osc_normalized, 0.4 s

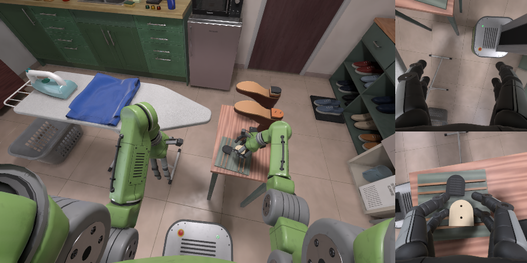R 532 -166 55, 15 48 -87, 96 -27 2, 40, tips 18 -28 146, 18 28 146, -18 31 147, -18 -32 147. L 362 151 226, 3 -13 -99, -100 -2 -3, 126, tips 18 74 147, 18 -74 147, -18 -74 147, -18 74 147. Base. Camera 104 6 808, 56 5 -83, 9 -100 0

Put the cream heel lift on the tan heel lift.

[0.005, -0.003, 0.171, 0.000, 0.000, 0.000, 0.35, 0.000, 0.000, 0.000, 0.000, 0.000, 0.000, 0.000, -0.009, -0.003, 0.000, 0.010, 0.002, 0.000, 0.000, 0.000, 0.000, 0.000, 0.000, -1.00, 0.000, 0.000, 0.000, 0.000, 0.000, 0.000, 0.000, 0.000, 0.000, 0.000, 0.000, 0.000, 0.000, 0.000, 0.000]
